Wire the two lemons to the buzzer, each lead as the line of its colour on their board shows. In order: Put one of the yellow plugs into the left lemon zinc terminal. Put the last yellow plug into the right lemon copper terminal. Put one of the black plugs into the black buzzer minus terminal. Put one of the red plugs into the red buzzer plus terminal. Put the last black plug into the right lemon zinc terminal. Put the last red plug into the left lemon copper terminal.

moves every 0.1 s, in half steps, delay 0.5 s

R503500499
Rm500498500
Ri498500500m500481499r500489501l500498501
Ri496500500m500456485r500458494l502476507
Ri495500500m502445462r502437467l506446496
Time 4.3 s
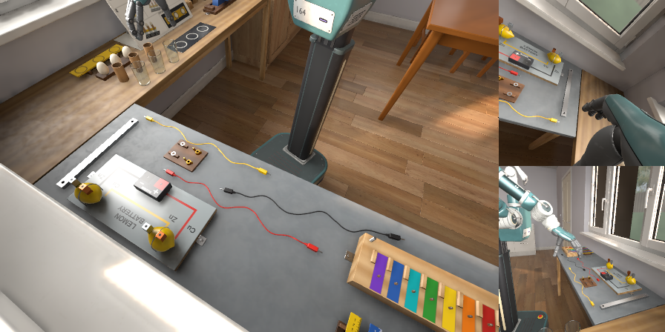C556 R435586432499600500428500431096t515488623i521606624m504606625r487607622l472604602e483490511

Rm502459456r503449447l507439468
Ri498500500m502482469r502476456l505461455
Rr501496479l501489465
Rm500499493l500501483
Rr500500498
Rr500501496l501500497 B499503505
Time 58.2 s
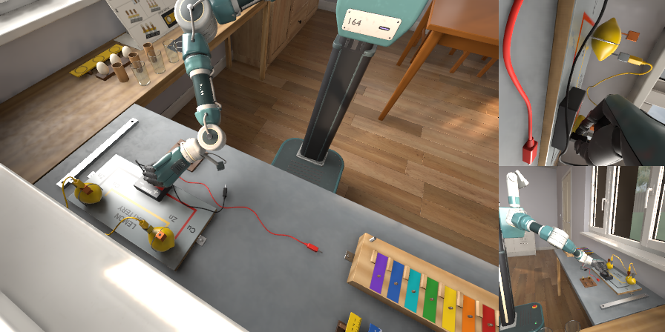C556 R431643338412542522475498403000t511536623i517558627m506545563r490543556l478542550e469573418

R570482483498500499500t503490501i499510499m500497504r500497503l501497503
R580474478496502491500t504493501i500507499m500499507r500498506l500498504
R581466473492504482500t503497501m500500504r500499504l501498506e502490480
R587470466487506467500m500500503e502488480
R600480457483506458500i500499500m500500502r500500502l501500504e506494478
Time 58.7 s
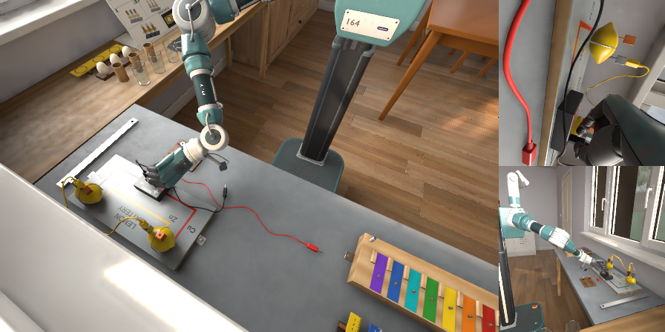C556 R434643338412543522475498403003t510534623i515560626m506545563r490543556l478542550e469572418

R613488450481506449500t501500500m500500502r500500502e511502474
R616490448479506448500m500500502r500500502l500500502e513508473
R615492447478506447500m500500502r500500502e516514472
R615496447478508447500m500500502r500500502e518516473
R615498447479508446500m500500502r500500502e520522474
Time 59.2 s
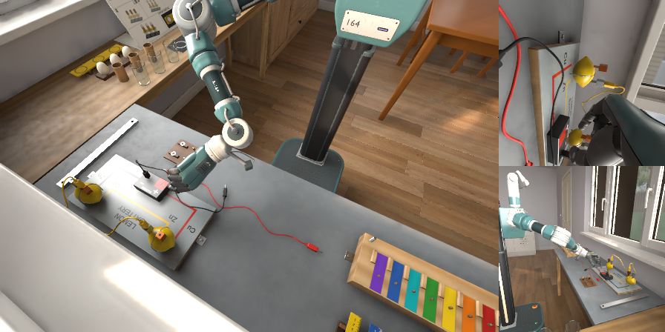C556 R455637331421558521472496404015t514525624i515569625m506543569r490541562l479539557e470571413

R615500447479506446500m500501502e521524475
R614502449479506446500e523528476
R614502449478508447500e525530477
R614504449476508446500e528536479
R614506449476506446500e532542482
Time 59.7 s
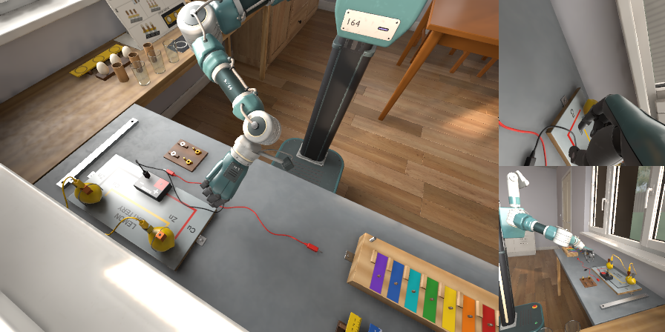C556 R484637317456589511464493407015t515526624i515568625m506543572r490540565l478539560e474574406

R611510449478506447500e536546482
R608512450479506448500e541550482
R598516456482506455500e544548484
R585520462484504465500e543544486
R563528472490504478500
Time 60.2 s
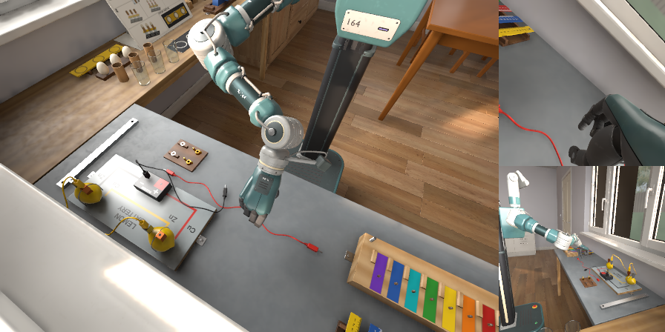C556 R514638303501600493455495411015t515526624i515568625m507543574r490540566l478539560e480581400

R542538483493502489500
R521536492
R508530498498500499500
R502516501
hold
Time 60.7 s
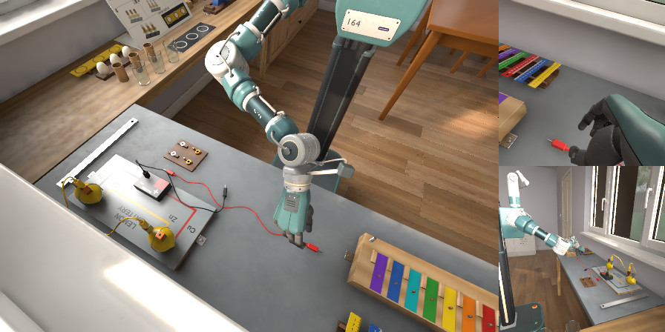C556 R540642291537590478450499413015t515525624i515568625m507543574r490540566l478539560e490592396

hold
hold
R503500499
R503504499
R503508499
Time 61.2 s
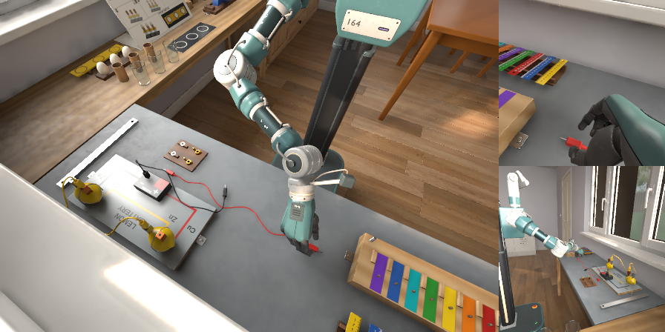C556 R543649290540588476450500414015t515525624i515568625m507543574r490540566l478539560e495597395

R502510501
R503510502500502500500
R503510502
R502510501
R502510501
R502512501
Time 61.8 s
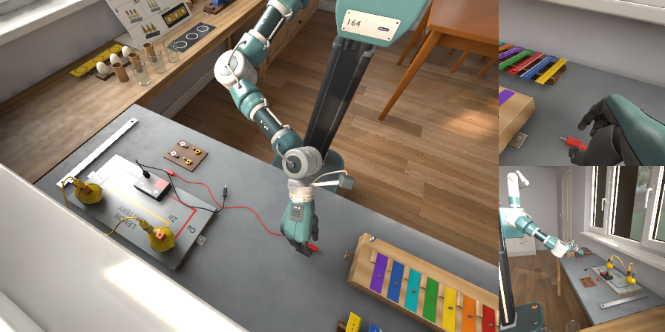C556 R543650289540588476450500414015t515525624i515568625m507543574r490540566l478539560e496598395

R502510501
R502508501t500502500i500499500
R503508499t500504500i500496500
R503508499
R502506501t500504500i500496500
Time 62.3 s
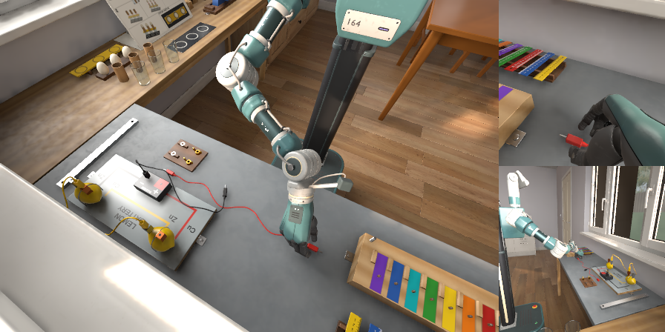C556 R544653290540588476449500414015t515525624i515568625m507543574r490540566l478539560e497599395

R502500501i500496500
Rt499504500i500496500
Rt499504500i500496500
Rt499504500i500496500
Rt499504500i500496500
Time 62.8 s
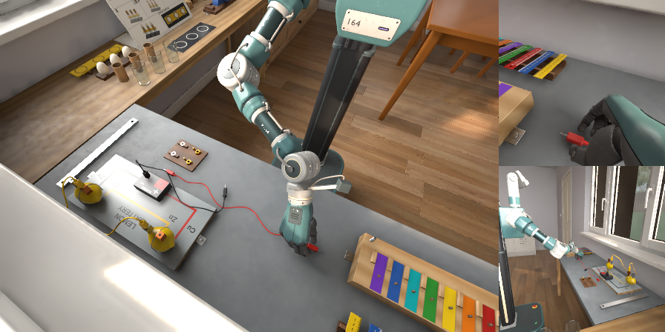C556 R544654289540588476449500414011t516528624i515565625m507543574r490540566l478539560e498600395

Rt499505500i500496500
Rt499505500i500495500
Rt500504499i501497499
Rt500509497i502492497m500500498r500500498l501500498
Rt500514494i502487494m500500497r500500497
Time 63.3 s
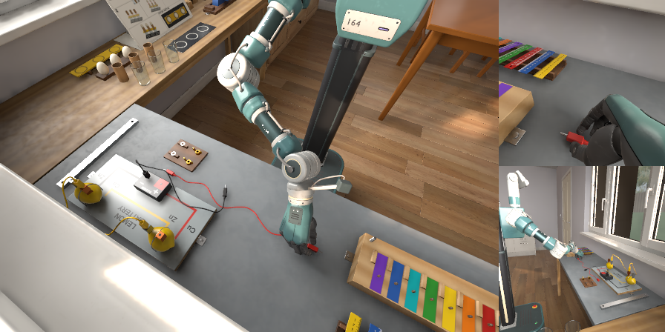C556 R544654289540588476449500414003t516532625i516559625m507544574r490540566l478539560e498600395

R503500499t500514495m500500497l501500497
Rt500512496i502489496m500500497r500500497
Rt500508498i501492498m500500497r500500497l501500497
Rt500506499i501494499m500500497
Rm500500497r500500497l500500498
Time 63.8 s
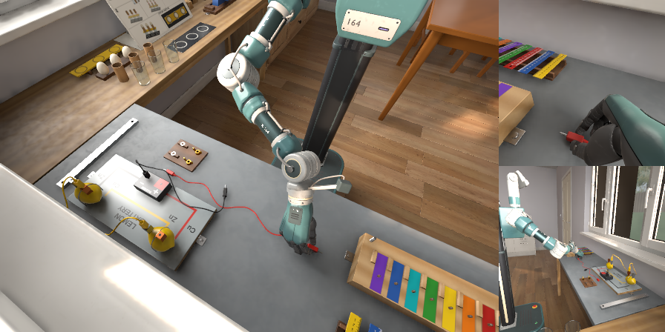C556 R543654289540588476449500414001t516534625i517557625m507544573r490540565l479539559e498600395

Rt500507498i501493498m500500497l500501498
R502490501t501510497i502491496m500500497r500501498
R502478501i502490496m500500497r500501498l500501498
R491462507501500503500
R476456514503498506500m500501498r499501498l500501499
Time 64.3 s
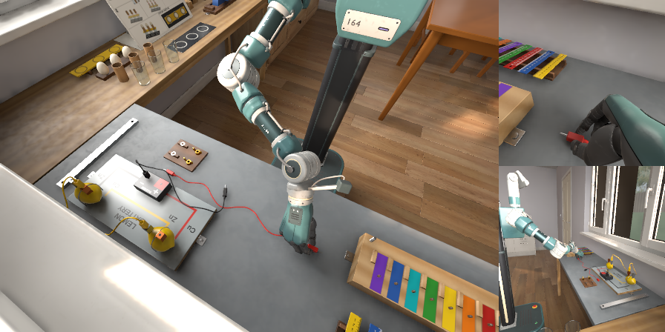C556 R543654289540588476449500414001t516534624i516557626m507544568r490540561l480539555e498600395

R449456523508496518500t501511497l500501499
R428460532512494530500e454450508
R408464541517494542500t501513496i501488496r500501499l500501499e451442508
R395468548522494550500t501510497i501490497m500500499e453440509
R392472550524492554500r500501499e456442511
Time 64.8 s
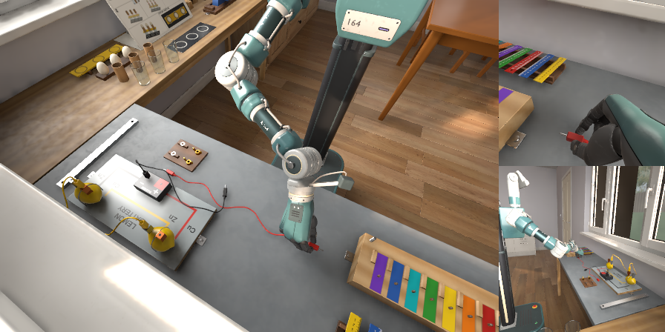C556 R542649290539589476449499414001t516534624i517557625m507544564r490541558l479540552e496599395

R389474551524492554500t501512496i502488495
R389476551523492555500t501513496i502487495
R387478550523492555500t502511496i502489496r500501500
R389480551523492555500t502510497i502491497e474460517
R387482550524492554500e474462520
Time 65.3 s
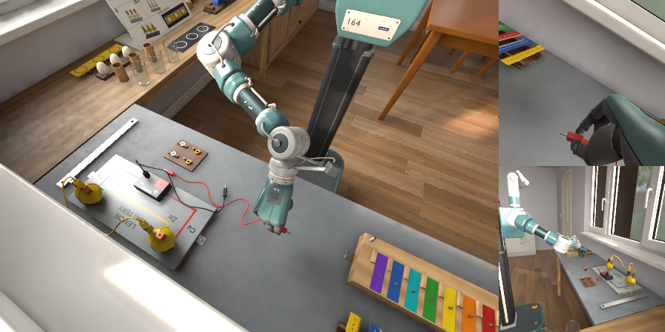C556 R520641300510599490454495411001t516535624i516557626m507545563r490542556l478542551e485587398

R389484551524492554500t501510497i501490497e478468522
R389486551524492554500e480476526
R388488552523492555500e481480528
R386490551523492555500e483484529
R393494548520492549500e486490529
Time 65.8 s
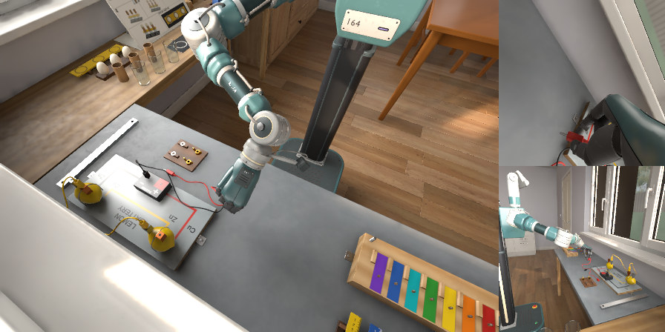C556 R490635313464593508463493407001t516535624i517557625m507545562r490543556l478542551e477576403

R403498543517494542500e488494528
R421510535512496530500e492500521
R440520527508498518500
R460526516504498509500
R478526510
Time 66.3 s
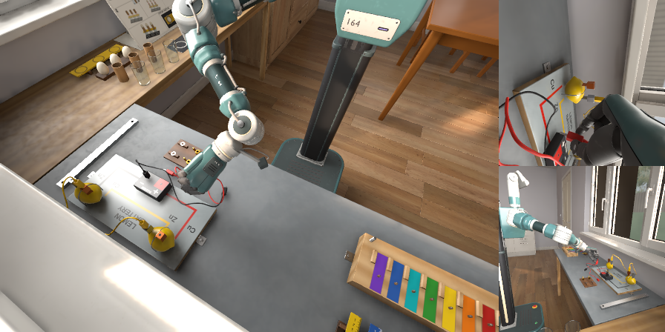C556 R457631327423561521472498404001t516535624i516557626m507545562r490543556l478542551e470569411

R494518503
R502508501
hold
hold
hold
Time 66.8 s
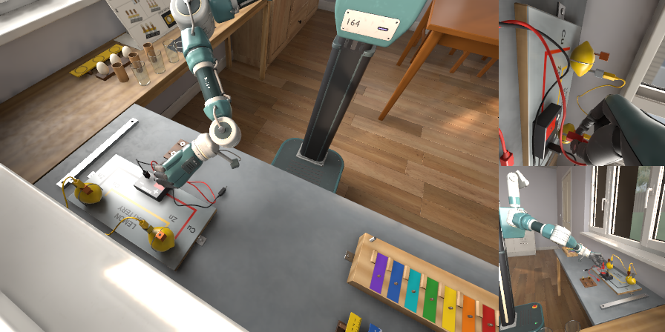C556 R442634332414546523475500403001t516535624i516557626m507545562r490543556l478542551e469569415

hold
R502496501
hold
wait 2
R503498499
R504500498
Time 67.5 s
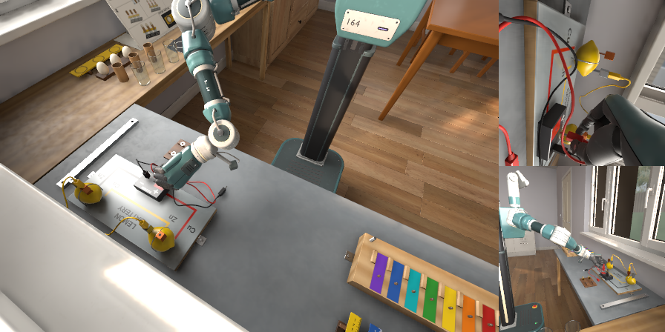C556 R442636333414546522475500403001t516535624i516557626m507545562r490543556l478542551e470571415

R505504496
R504506498
R503506499
R503506499
R503506499
R502506501
R502506501
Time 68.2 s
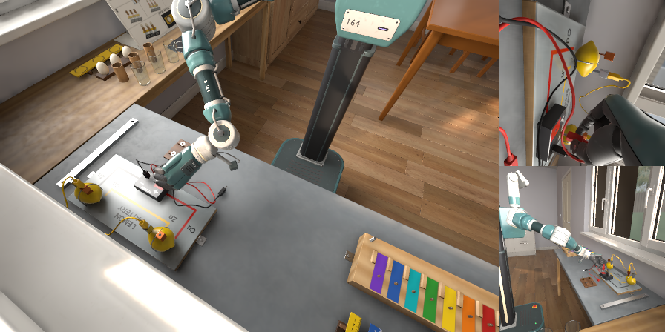C556 R442636332414546522475500403001t516535624i516557626m507545562r490543556l478542551e470571414

R503508502
R504508500
Rt501510497i502489496
Rt501512497i502487495
R501502503t502514496i503485494
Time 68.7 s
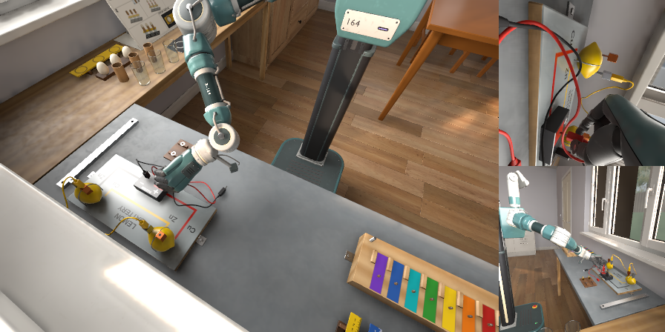C556 R442638332414546522475500403001t516535624i516557626m507545562r490543556l478542551e470572414

Rt502516495i503483493
Rt503519493i503481492
Rt504523491i504477489
R501506505t505529487i506472485
R501512505t505529487i506471485
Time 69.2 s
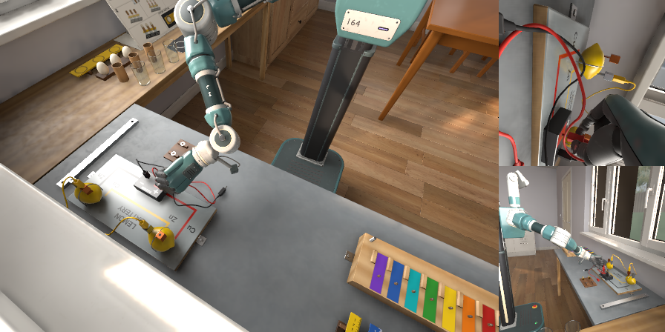C556 R442639332414546522475500403001t515535624i516556625m507545562r490543556l478542551e471573413

R500516507t505530486i506470484
R500518507
R502518508
R501520510
R501524510
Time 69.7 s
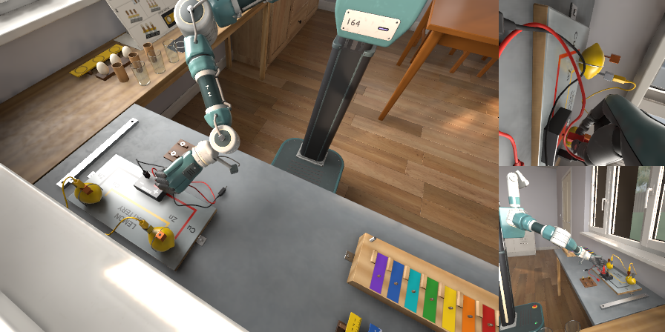C556 R442640332414546522475500403000t515535624i516556625m507545562r490543556l478542551e471573413

R500528512t507528487
R499530513
R497524512t512528487
R498518511
hold
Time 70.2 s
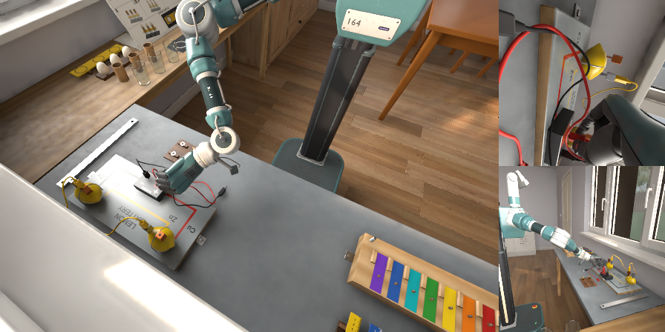C556 R442641332414546522475499403000t513536624i516557625m507545562r490543556l478542551e471574413

Rt508529487i506470484
hold
Rt508528488i506471485
R500508507501502498500t505514496i503485495e499496497
R502498501500500500500t501500500i500499500
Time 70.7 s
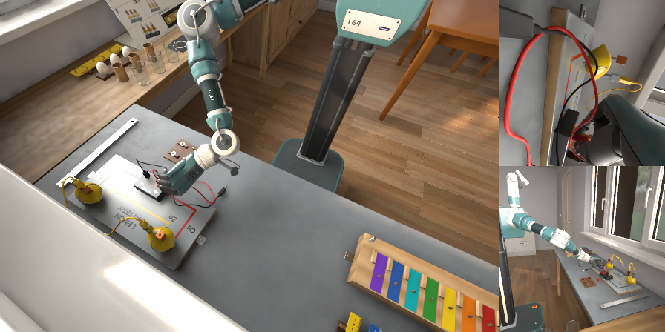C556 R442644332414546521475498403000t510537623i516557625m507545562r490543556l478542551e472575413

R503494499t501499500i500501500
Rt500499500
R510494499t501499499i500502499
R524494495t500497500i499503500
R544490489t503491500i499509499m500500502r500500503l500499501
R562486485499500497500t504492501i499508500m500499507r500498506l501498505
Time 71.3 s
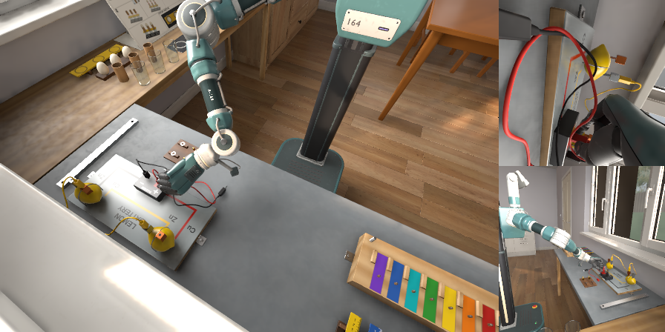C556 R442643332414546521475498403001t509535624i516558626m507545562r490543556l478542551e472574413

R572476484498502492500m500499505r500499504l500498504
R567466488494502483500t503498500m499499507r500498505l501498506e499486490
R571466493493502473500m499500505r500499504
R581476501491504464500t501500500m500500505r500498503l501500504
R598490507489504459500r500500502l500500502
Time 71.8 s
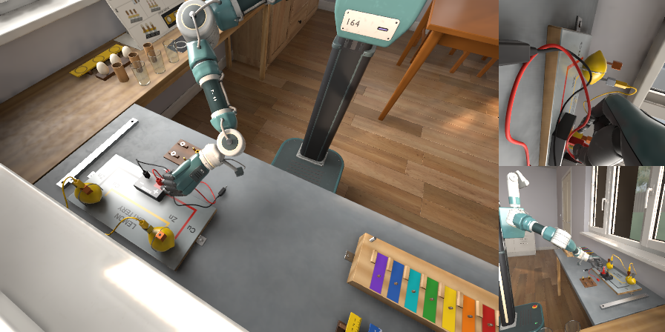C556 R448642331414546521475498403010t511529624i515564625m507545563r490543557l478541551e472575412

R610498511488506453500m500500502r500500502
R605508511487504455500e500508507
R589516510490504462500
R562528509492502470500
R539538504494502478500
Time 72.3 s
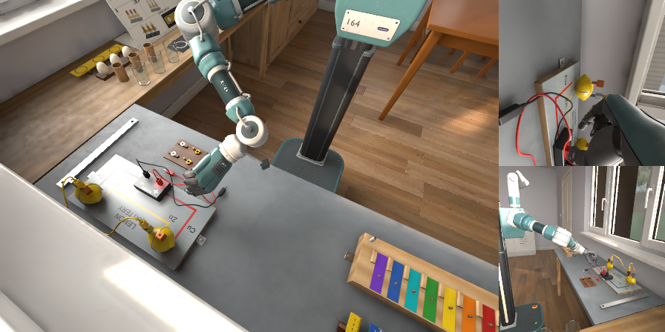C556 R469637329429567519472498404015t515526624i515568625m506543573r490540565l479539559e472573411

R517542503496502486500
R508536502
R504524500
hold
hold
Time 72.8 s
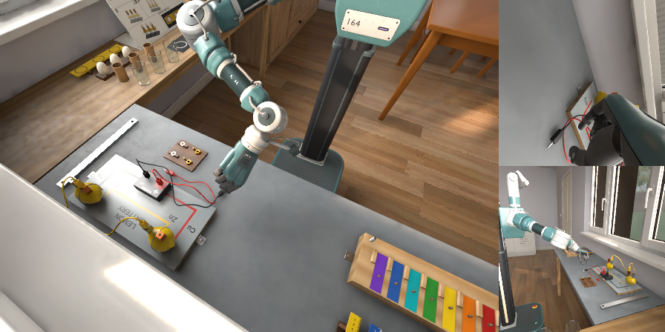C556 R489641331452586515470499405015t515526624i515568625m506543574r490540566l479539559e472575412

hold
R500492500497518501500
R498486499496536500500
R498486496496550500500e521514464
R495488497497554498500e524512459
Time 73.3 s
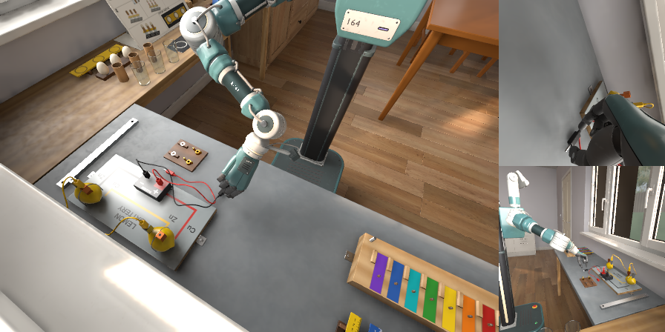C556 R490648331455588514469500405015t515526624i515568625m506543574r490541566l479539559e473579413

R491490495497558498500e527514458
R489492496496560500500e528516461
R488496497496560500500e529516462
R488496497496558500500
R486496496496558500500
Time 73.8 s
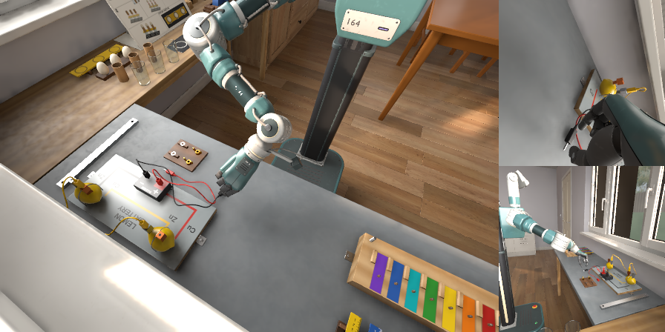C556 R489646331461589522446497416015t515526624i515568625m506543574r490541566l479539559e476581409

R486496496494558499500
R486498496494558499500
R488498497495558497500
R488500497497560498500
R485500498496560500500e528500468
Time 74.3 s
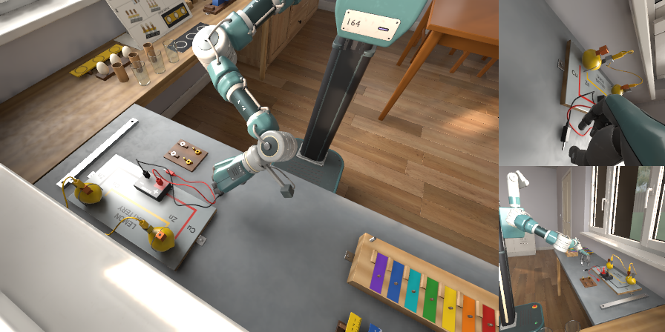C556 R487645330478591535412496453015t515526624i515568625m506543574r490541566l479539559e482585400

R487504499496558500500e523488465
R488504500494558499500e516478465
R495508501497552498500e518482469
R497510501496544500500e517490475
R502508501497526501500
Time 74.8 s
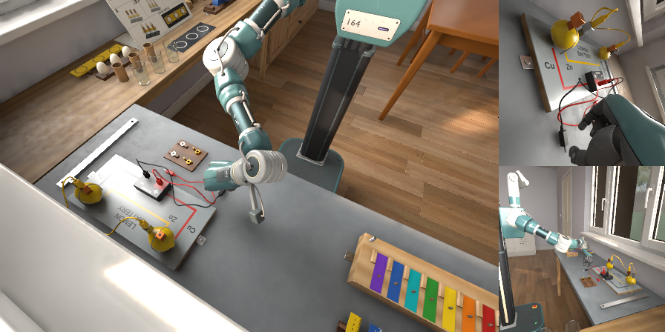C556 R483646330501593537400498508015t515526624i515568625m506543574r490541566l479539559e491588391

hold
hold
hold
R503502502
R505508503
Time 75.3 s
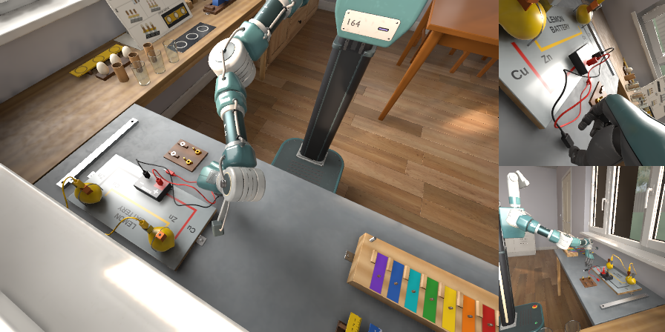C556 R482648329515594530411500545015t515526624i515568625m506543574r490541566l479539559e495585385

R506510501498500499500
R506510501498502499500
R505510503
R505512503
R503512502
R502510501t500501500i500497500
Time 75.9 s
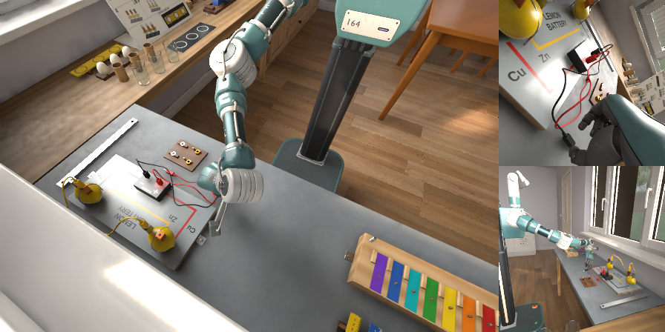C556 R482649330515594530412499547015t515526624i515568625m506543574r490541566l479539559e495585385

R502510501t500504500i500495500
R502508501i500495500
R503506502t500503500i500494500
Rt500503500i500494500
Rt500503501i501494500
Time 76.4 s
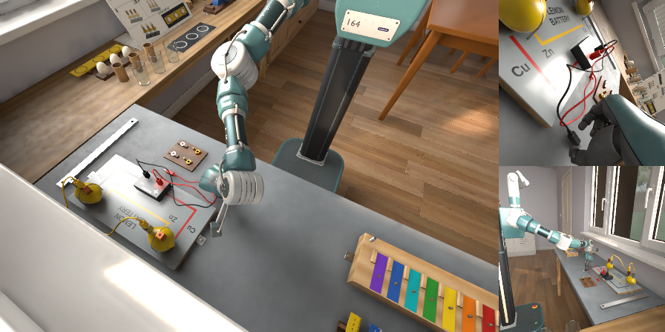C556 R483652330516594529412500548015t515526624i515568625m506543574r490541566l479539559e496587385

Ri501494500
Rt500504500i501494500
Rt500506500i501494500
R502498501t500504499i500496499
Rt501509497i501491496m500500499r500500498l500500499
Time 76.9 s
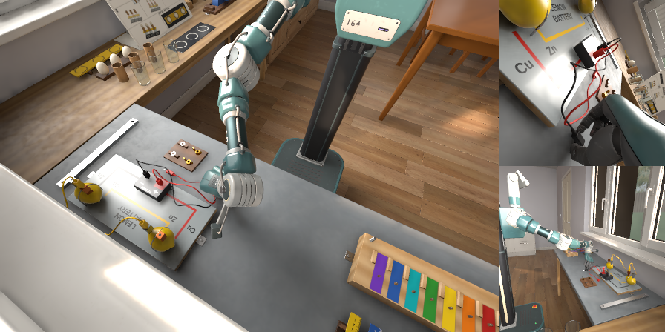C556 R483654330516594529412500547007t515530624i515561626m506543574r490541566l479539559e497587385

Rt502514495i503486494m500500497r500500497l501500497
Rt502517494i503486493
Rt502517495i503484494m500500497r500500497l501501497
Rm500500497r500500497l501501497
R504490505t503521492i503478490m500500497
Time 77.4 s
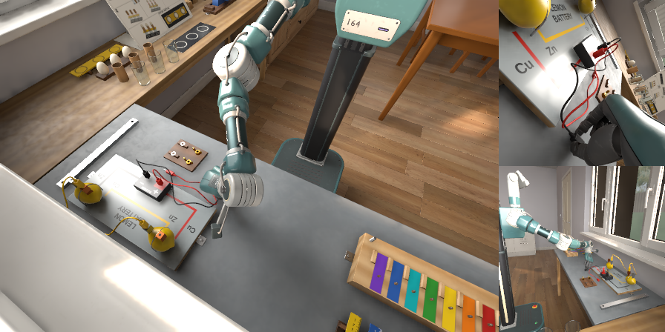C556 R483654330516594529412500547002t515532625i516555627m506543574r490541566l479539559e497587385

R508480510t503522492i502477489m500500497r500500497l500500498
R519472523496496500500m500500497l500500498e465484521
R533470538492492502500i504478490m500500497r500501497l500500498e444472539
R549470559486488504500e434470554
R566474573484484504500m500500497l500501499e437480567
